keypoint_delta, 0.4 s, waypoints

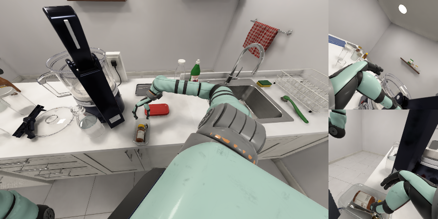R -112 478 358, 0 82 -57, -100 0 0, 46, tips 13 10 105, 18 69 105, 3 69 105. L -357 115 198, 30 12 95, 95 -8 -29, 81, tips 13 10 103, 18 -89 104, 3 -89 105. Camera 602, 1 75 66, 100 -2 0

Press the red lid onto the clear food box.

R500496501504499499495499499t500499500i500501500m500501500 L500500501499501499499501499
